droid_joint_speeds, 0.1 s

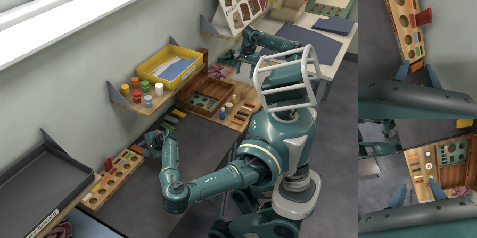R joints 135 69 -94 117 -57 115 -35, 311 -304 1082, 0 -1 -100, 100 -1 0, 58. L joints 96 62 -98 120 50 -65 -45, 536 251 909, 71 0 -71, 65 -39 65, 41. Torso joints 286. Base. Camera -134 1045 1958, 40 -65 -65, -85 -52 0

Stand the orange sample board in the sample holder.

[0.03, -0.04, 0.02, -0.07, 0.03, 0.04, 0.00, 0.47, 0.23, -0.18, -0.25, -0.01, 0.01, -0.06, -0.48, 0.63, -0.023, 0.000, 0.000, 0.00]
